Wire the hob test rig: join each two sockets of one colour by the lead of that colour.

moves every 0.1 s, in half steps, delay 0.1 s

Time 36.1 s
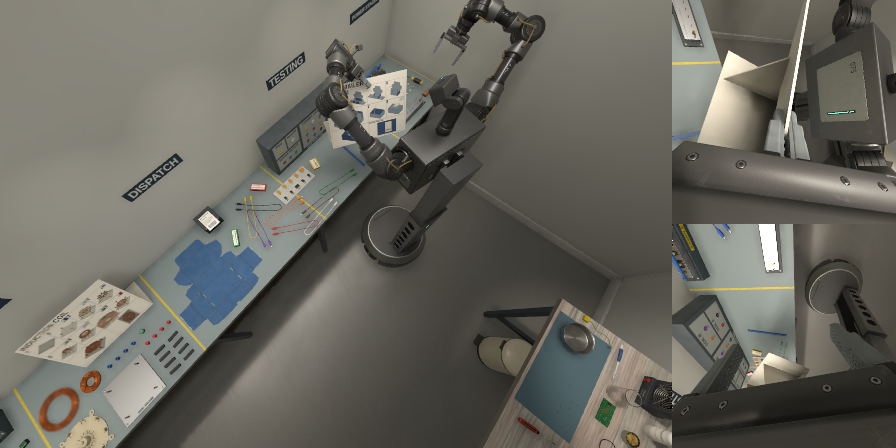C568 R641744582470595488583519448110e710693553 L540732521573567484526451417003e496690453

R500470500e504466504 L501468499e497462503
R501482499e503478503 L501482499e497476503
R501492499 L500492500
hold
hold
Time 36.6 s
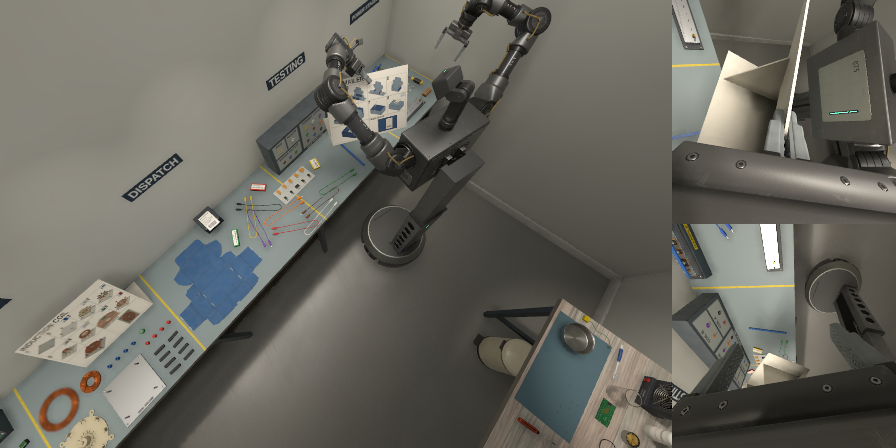C568 R642739582470595488583519448110e711686553 L540726520573567484526451417003e495682453

hold
hold
hold
B500500497
B500500491
B500500482
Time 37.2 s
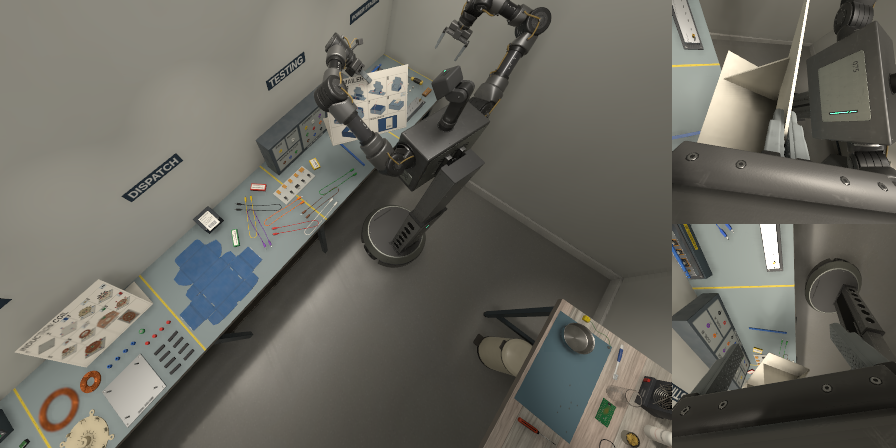C568 R642738582470595488583519448110e711686553 L540726521573567484526451417003e496682454

B500500474
L504496501 B500500466
R506500500 B500500459
B500500452
L503498500 B500500445
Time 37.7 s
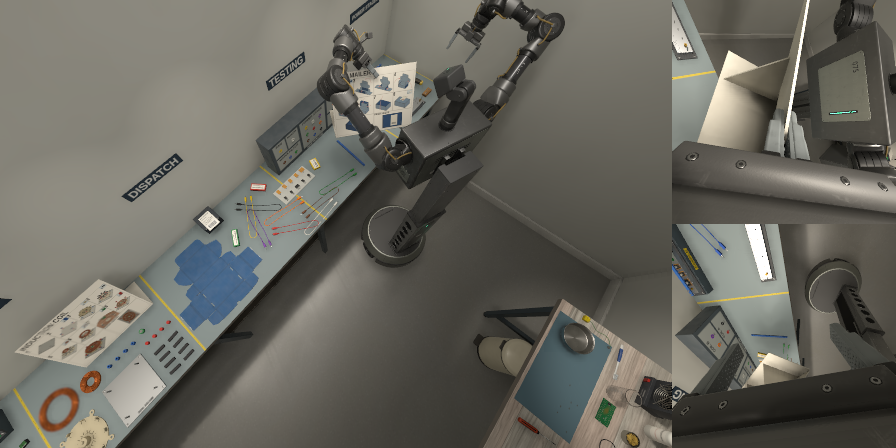C568 R659739579469595491577519439110e722686544 L550726530570567475516451414003e498682467

B500500439
B500500433
R504500499 B500500430
L503498497 B500500425
B500500421
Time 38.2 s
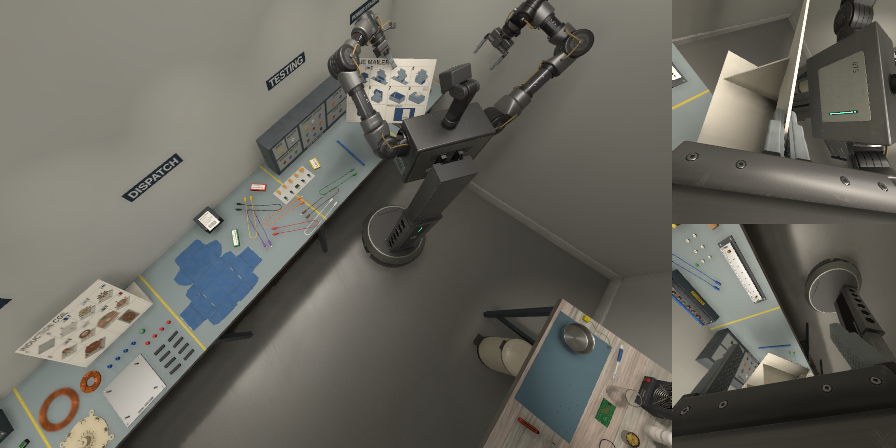C568 R691739567468595499560519422110e744686519 L574726545563567459495451413003e508682494

R501498496 B500500418
B500500416
B500500414
L501498499 B500500414
B500500412
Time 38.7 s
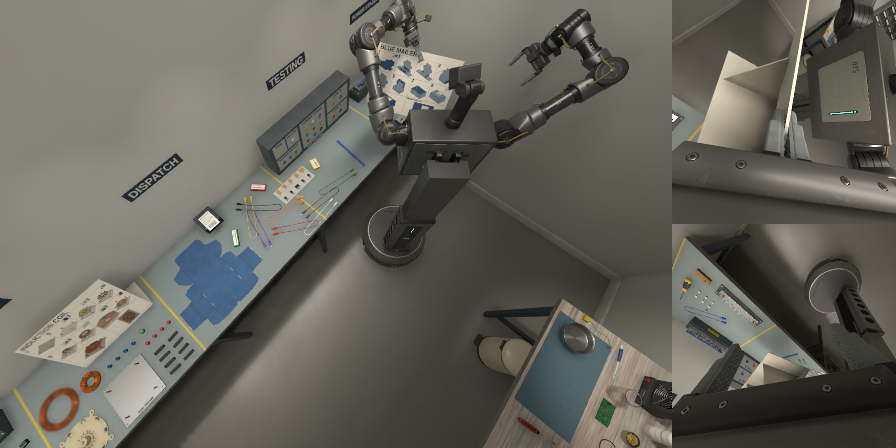C568 R727739540469595508534519408110e762687479 L608726554547567442470451418003e529682526

B500500414
B500500417
B500500419
B500500421
B500500426
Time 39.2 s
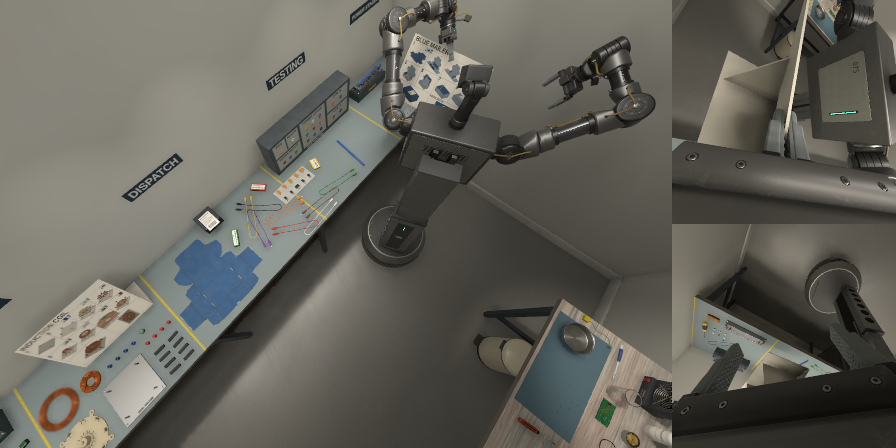C568 R753739504473595517504519402110e768687434 L645726553528567431446451431003e561682550

B500500429
B500500435
L497498500 B500500441
R499500501 B500500447
B500500453
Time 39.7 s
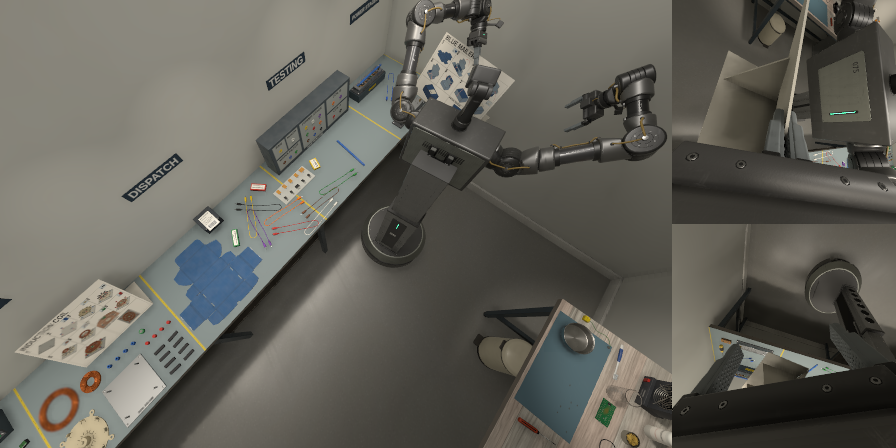C568 R765739471478595523481519404110e763687399 L672726545510567426431451446003e591682562

R497498503 B500500460
L496498501 B500500469
B500500476
B500500484
R497500503 L496498501 B500500492
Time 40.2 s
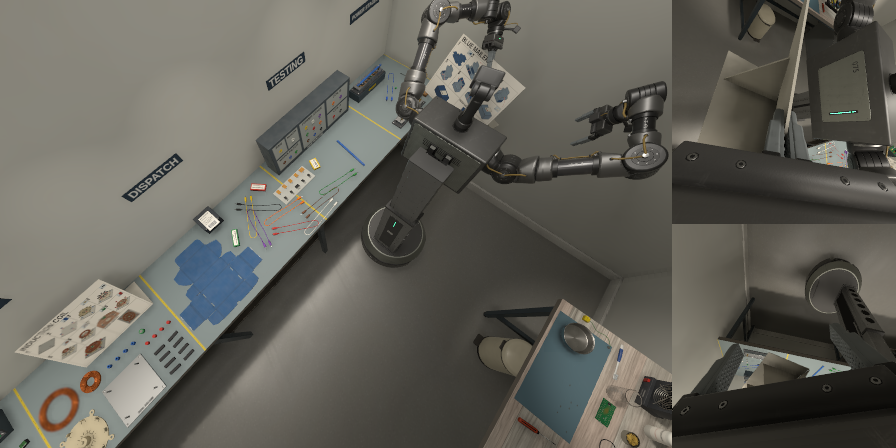C568 R768739453481595526469519407110e756686380 L684726538501567425425451455003e608682566

B498500498
B494500501
B489500501
B483500500
B478500500
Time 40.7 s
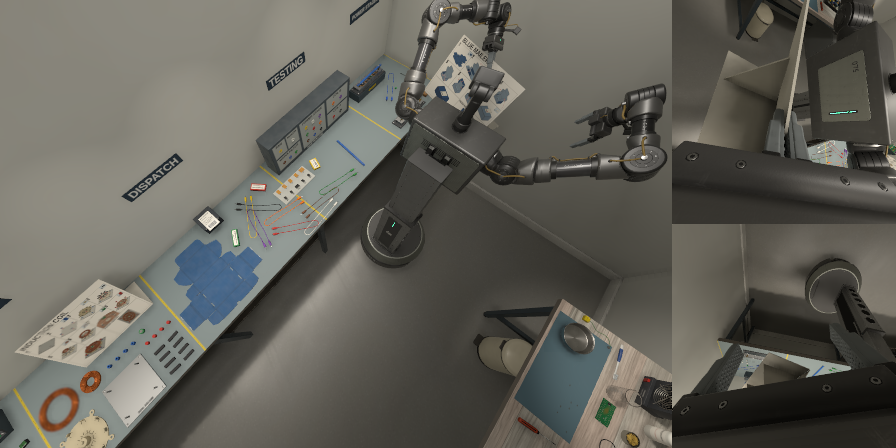C568 R766739451481595526468519407110e754686377 L683727536501566425425451456003e608682564

B472500500
B467500500
B462500500
R497498500 B458500500
B453500501
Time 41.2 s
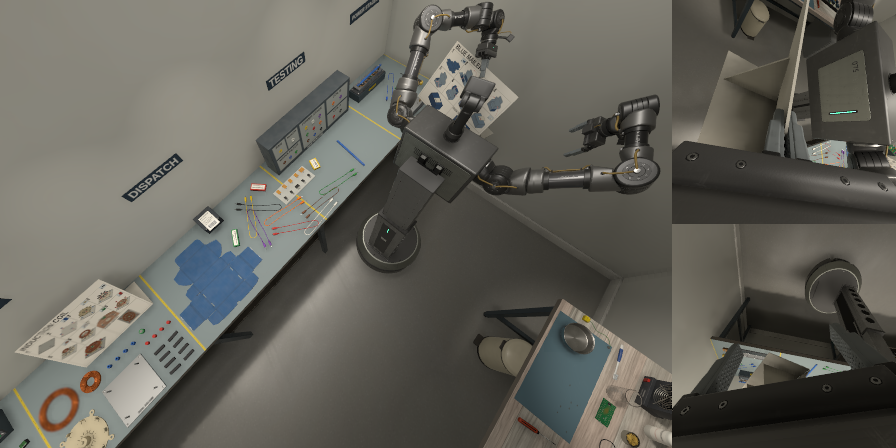C568 R755739438481595526468519407110e743686366 L672726523501567425425451456003e597682553

B448500500
B444500500
B441500500
B438500500
B433500500
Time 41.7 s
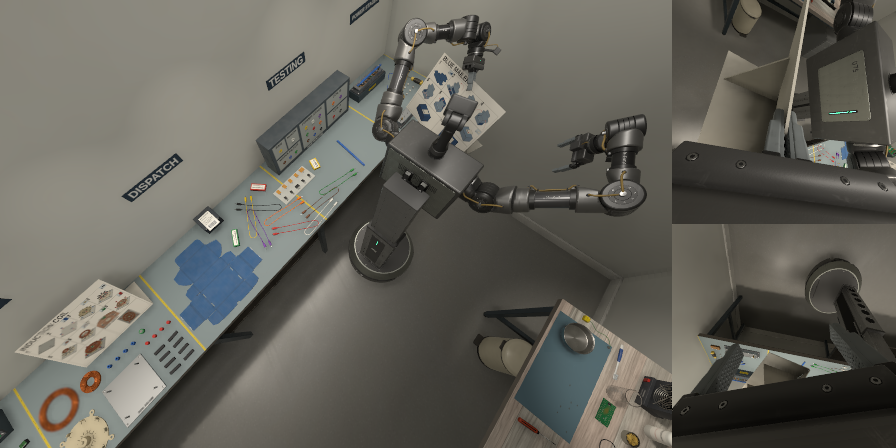C568 R735739417481595526468519407110e725686346 L652726502501567425425451456003e579682533

B432500500
B430500501
B428500501
B426500500
B424500500
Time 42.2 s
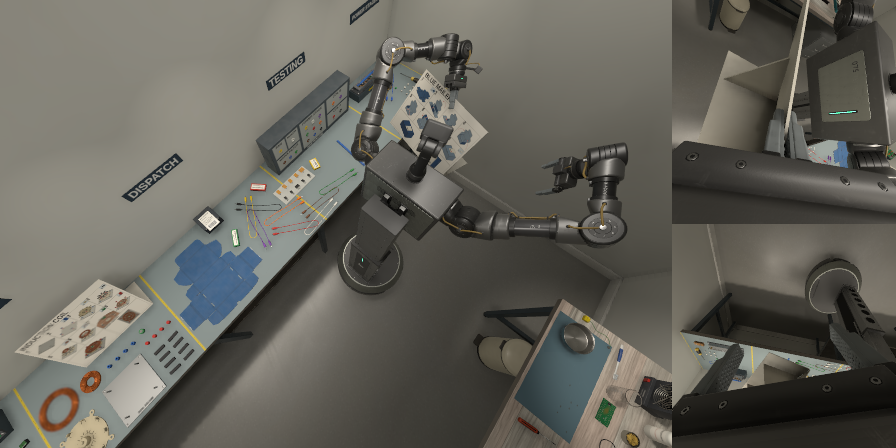C568 R711739390481595526469519407110e701686319 L627726475501567425425451456003e554682505

B424500500
B423500500
B424500500
B422500500
B425500501
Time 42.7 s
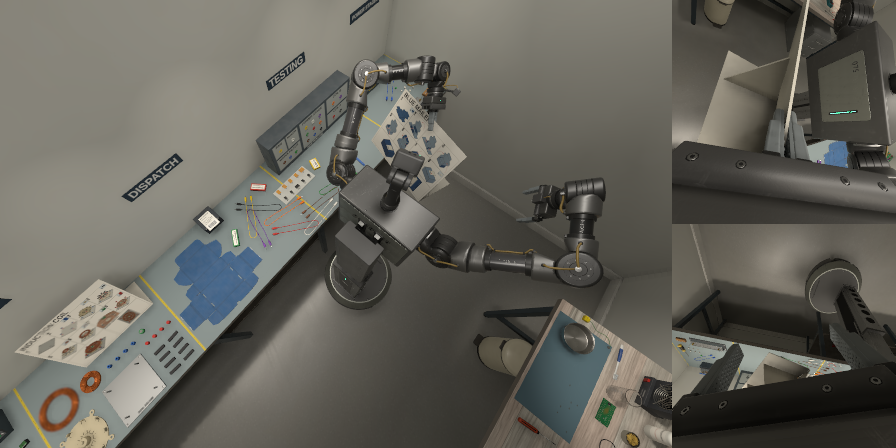C568 R683739360481595526469519407110e674686289 L600726445501567425425451455003e527682475

B424500500
B427500500
B428500500
B431500501
B434500500
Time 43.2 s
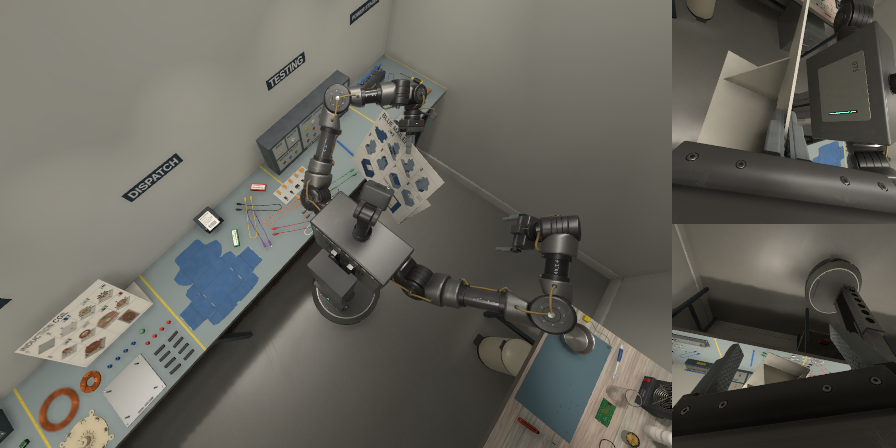C568 R657738331481595526469519407110e647686260 L574726415501567425425451455003e501682446

B437500500
B439500500
B444500500
B448500500
B451500500
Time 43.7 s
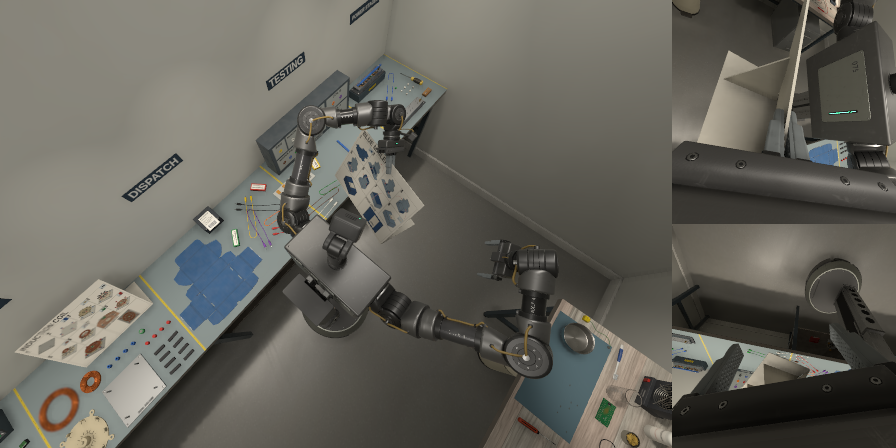C568 R636738307481595526469519407110e626686235 L552726392501567425425451455003e479682422

B456500501
B460500500
B465500500
B470500500
B476500500
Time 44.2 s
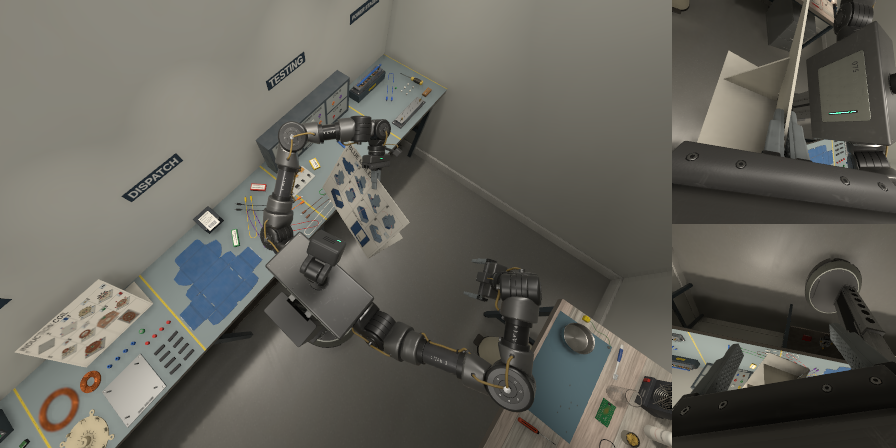C568 R621738291481595526469519407110e610686218 L538726376501567425425451455003e464682405

B481500500
B487500500
B492500500
B497500501
B500500505
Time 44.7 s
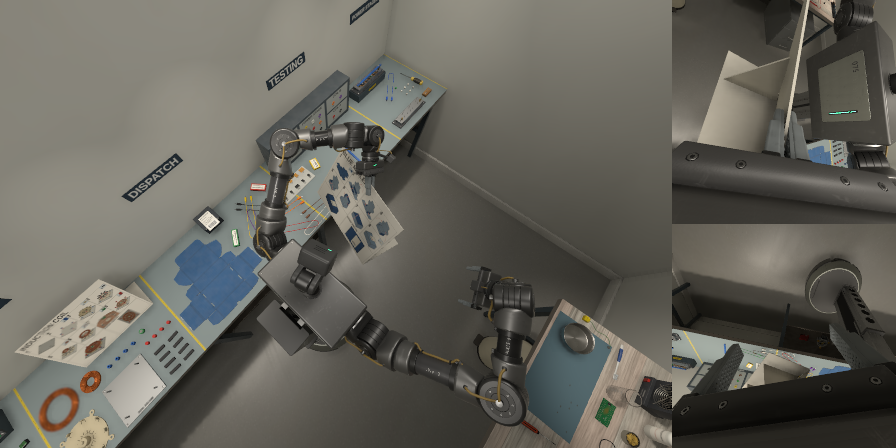C568 R616738285481595526469519407110e604686212 L533726370501567426425451455003e458682398

B501500512
B500500521
B500500530
L493498501 B500500537
R496498501 B500500545
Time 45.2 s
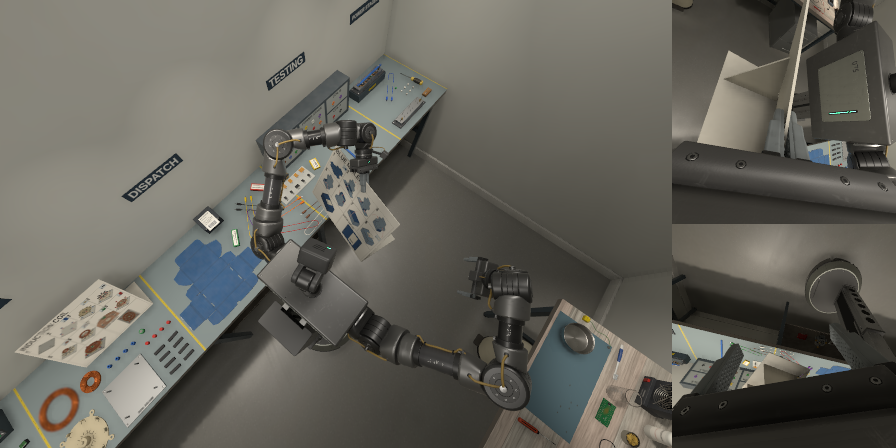C568 R616739295479595525475519405110e607686219 L527726374506567426428451450003e451682397

R497498503 B500500551
B500500558
R499500501 L499498501 B500500563
R499500501 B500500569
L494498500500498500500 B500500572
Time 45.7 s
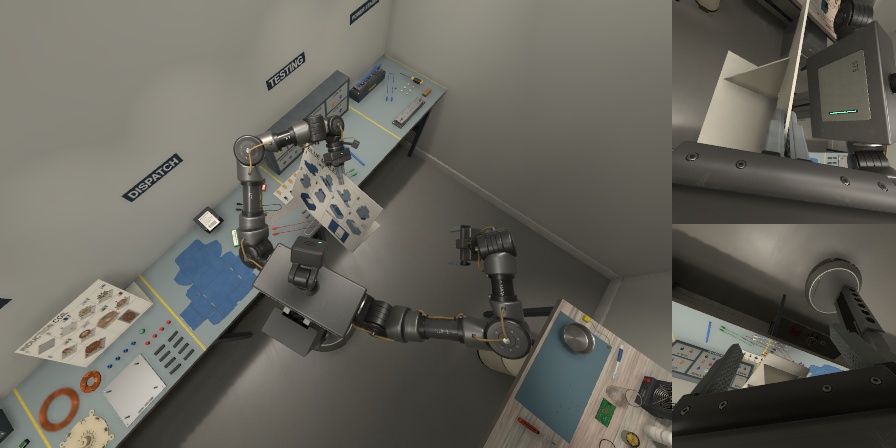C568 R607739325475595520495519402110e615686246 L504726383521567428440451437003e427682391

L496498499 B500500577
B500500580
B500500584
B500500586
B500500586
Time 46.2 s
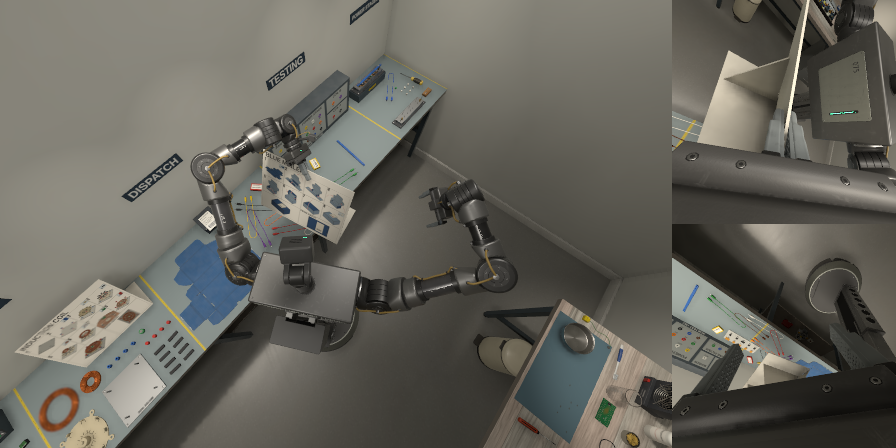C568 R589739358470595513520519404110e616686287 L474726388539567437459451423003e394682373

B500500586
B500500587
R497498497 L497498497 B500500585
B499500582
B499500580
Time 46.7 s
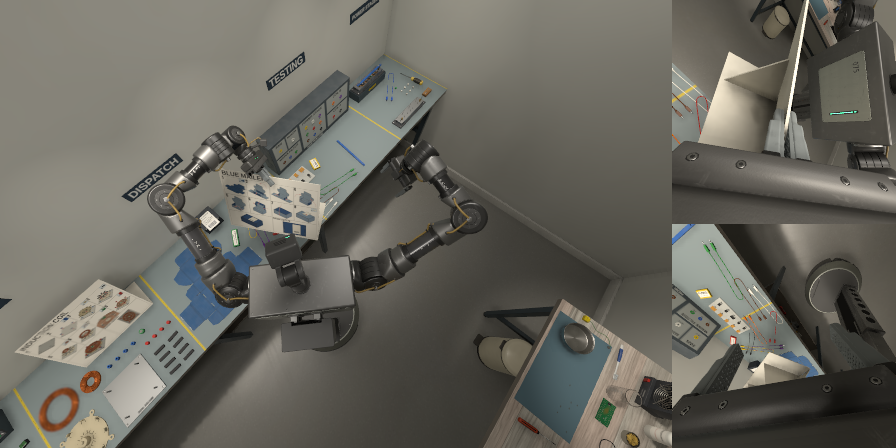C568 R552739392468595502552519417110e604686331 L434726381558567454487451414003e366682344

B500500575
B501500571
L503498500 B500500568
B500500562
R501500499 B500500556
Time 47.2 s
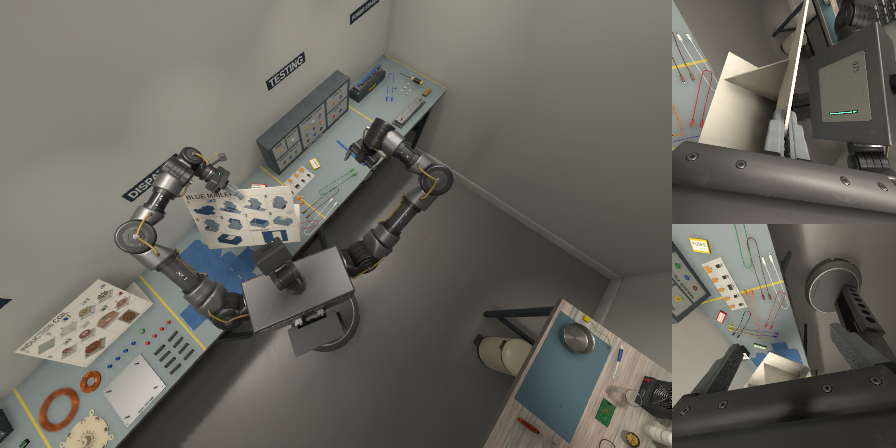C568 R518739409469595493572519433110e582686364 L406726367568567471510451413003e350682312

R503500497 B500500549
R504500499 B500500542
L504498499 B500500533
B500500526
B500500518
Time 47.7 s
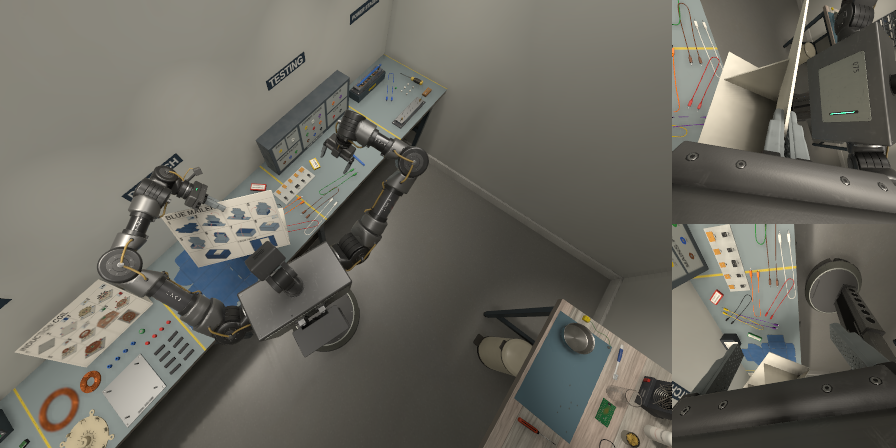C568 R495738414470595489581519445110e565686382 L392726355572567482524452416003e345682291

R504500499 B500500510
R504500499 L503498500497502500500
L503498500
hold
hold
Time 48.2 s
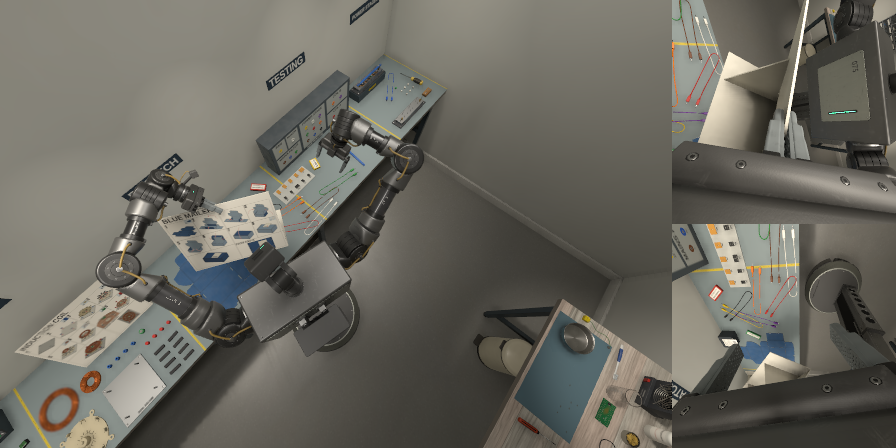C568 R492739414470595488583519447110e561686385 L390726354572567482525451417003e345682287

hold
hold
L489508489500498500500
L476520476500494500500
L458536460499490499500
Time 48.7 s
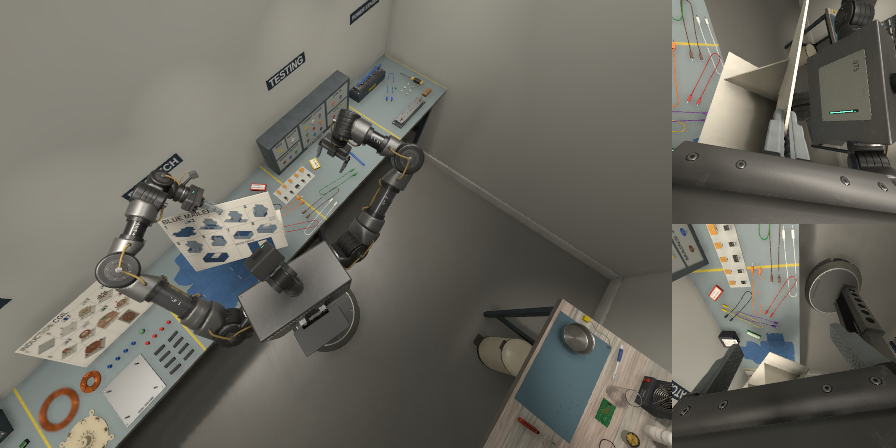C568 R492739414470595488583519447110e561686385 L389728353573567484526451417003e344682287

L445548447497486500500
L434560436497484500500
L430564432499484501500
L430564432499484499500
L433562432499484499500e460534425
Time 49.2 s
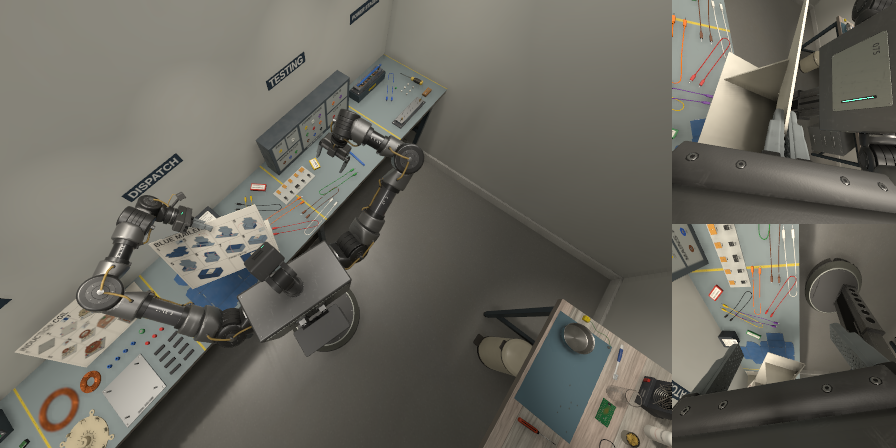C568 R492739414470595488583519447110e561686385 L374741339574567493536451421003e334687271

L433562432497484500500e458544429
L430564432499484501500e458552432
L428564433497482500500e460560433
L428566433499482499500e462568433
L430568434499482499500e467574435
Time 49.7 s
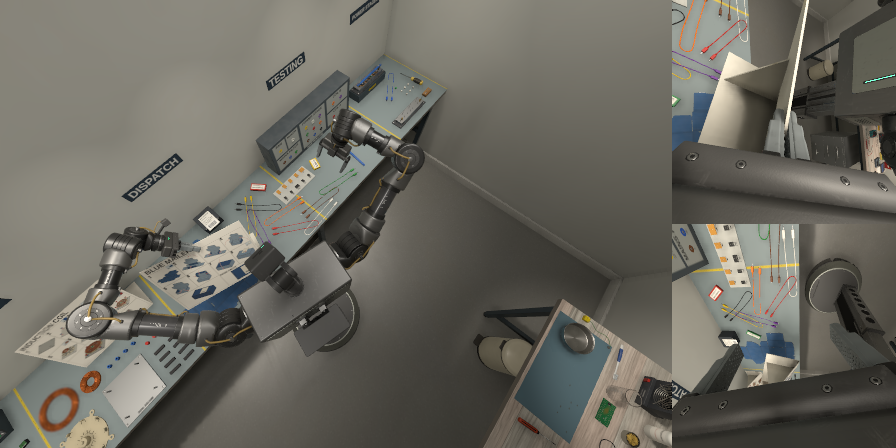C568 R492739414470595488583519447110e561686385 L357758322574567504548451427003e324698253

L431570439499480499500e472576438
L433574446499480499500e478572446
L434580450499480499500e485560453
L437586461499482499500
L439592473499484499500
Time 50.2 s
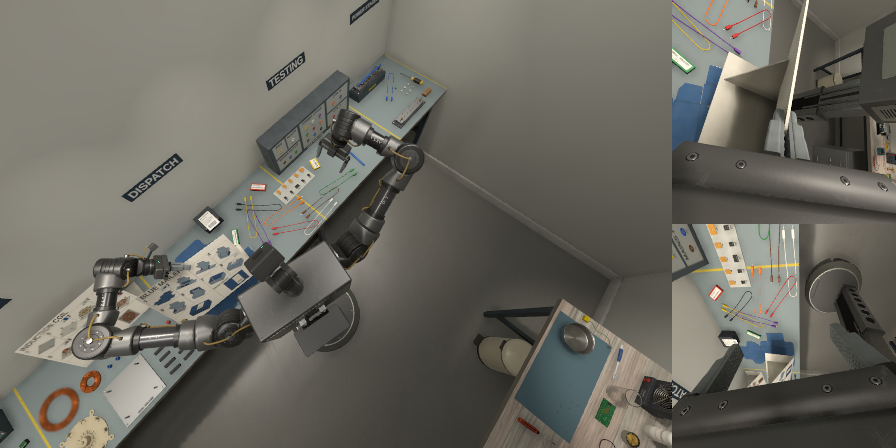C568 R492738414470595488583519447110e561686384 L340776308573567516559451436003e318715238

L445596484497486500500e489554503
L453594495497488500500e487554510
L463586503497492500500e487548518
L472578505500494500500e494540525
L482568507e494530525
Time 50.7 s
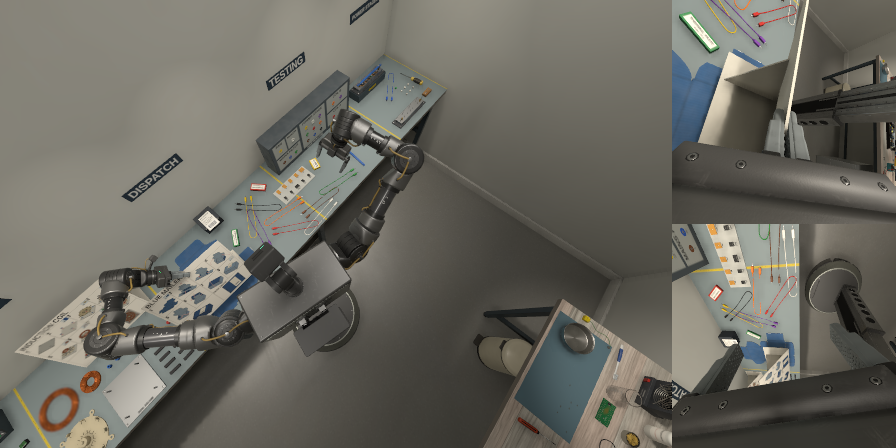C568 R492739414470595488583519447110e561686384 L328800305571567523565451442003e315728238

L487558507e494522525
L491546506
L493538504
L496536504
L497532503
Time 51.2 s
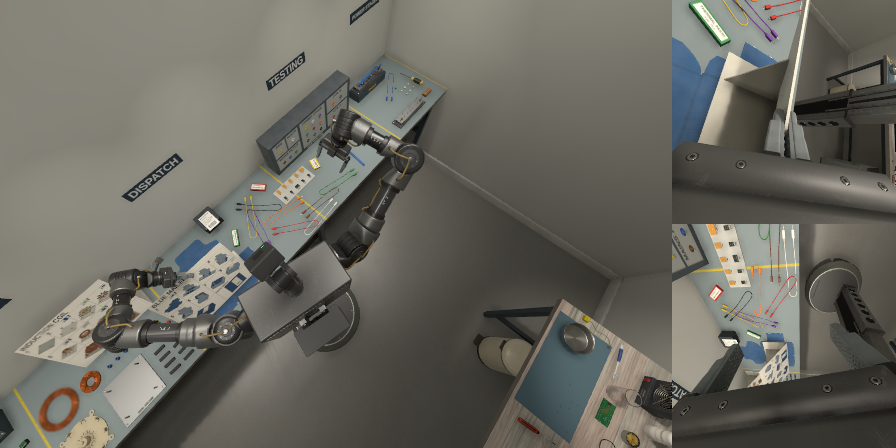C568 R492739414470595488583519447110e561686385 L325813307570567524566451443003e314734243

L499520501
hold
hold
hold
L501500499499500501540
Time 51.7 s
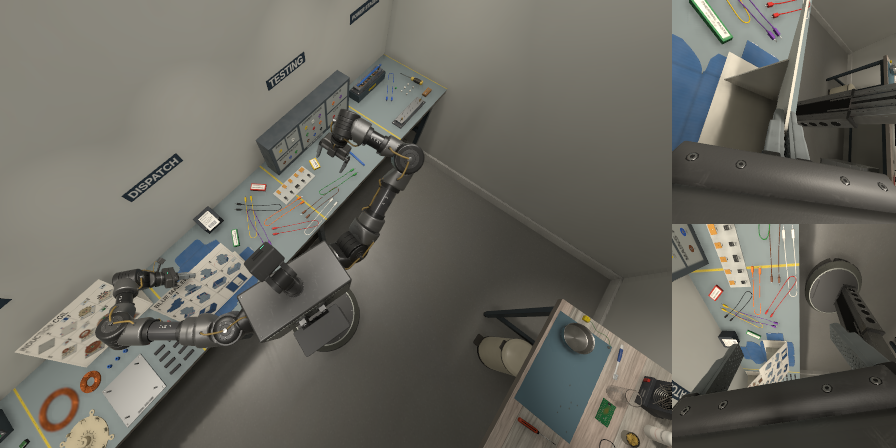C568 R492739414470595488583519447110e561686385 L325816307571566524566451443003e314737245

L500500500499500501540
L500500500499500501540
L500500500499500501535
hold
hold
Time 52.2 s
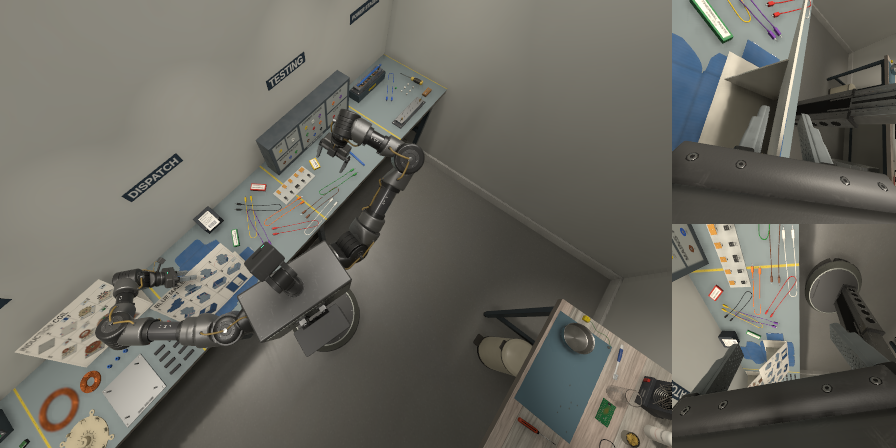C568 R492739414470595488583519447110e561686385 L325817307571567524566451443043e314737245

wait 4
L496494499
L486486494
L475476491e500492508
L466466488
L465466490
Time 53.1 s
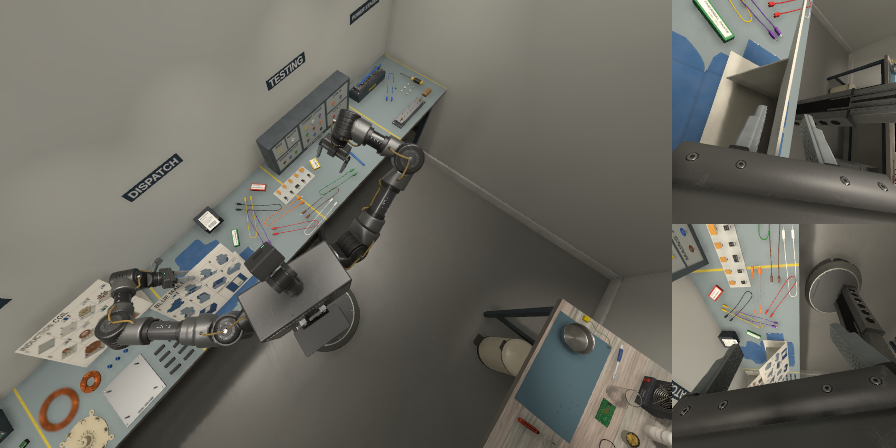C568 R492739414470595488583519447110e561686385 L322814306570567524566451443044e314735246

L468468490
L479480493
L490488496
L499498499
hold
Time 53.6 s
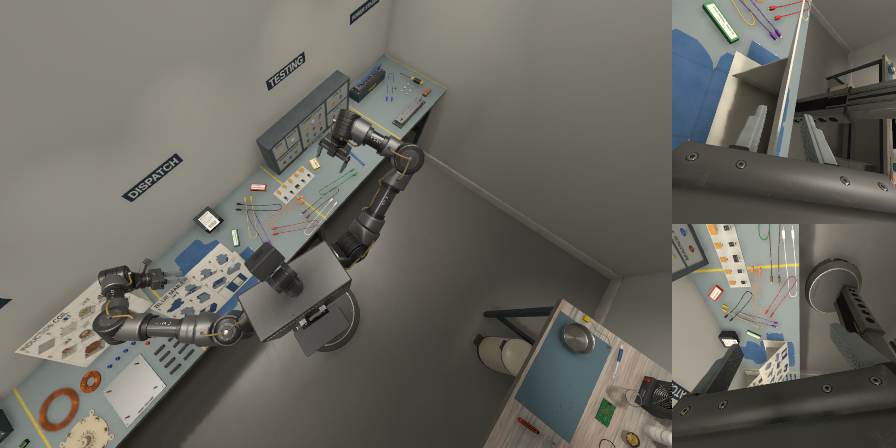C568 R492739414470595488583519447110e561686384 L316808304570567524566451443044e314731250

hold
R497504500499506499460 L508486500503502503500
R494508503497514494460 L517468500507504504500
R490514504494522491460 L527444499513508510500
R486516503494528489460 L535428499518512513500
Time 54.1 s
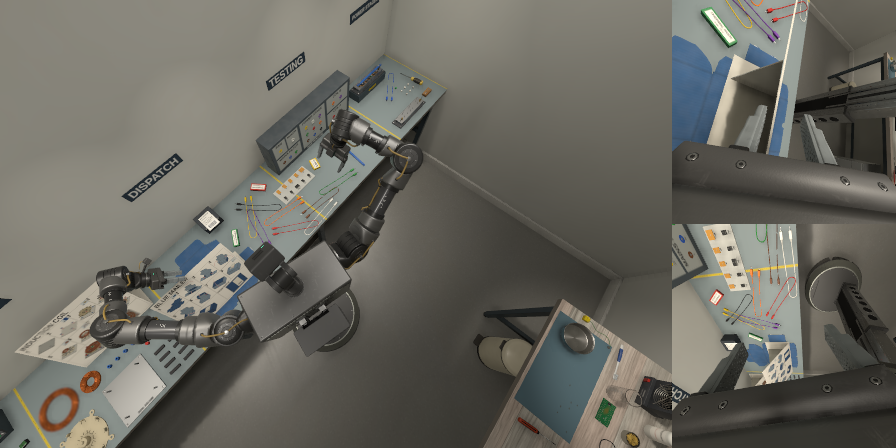C568 R492739415471595488581517443097e561686385 L317805304570567525566453441044e314730247

R483520503493534487460 L541414499522514517500
R483522503492538486462 L544410499522516520500
R483526503492538486500 L541414499524516521500
R482526504493538487500 L537424500521514521500
R482528504493538487500e472486505 L528444500515510516500
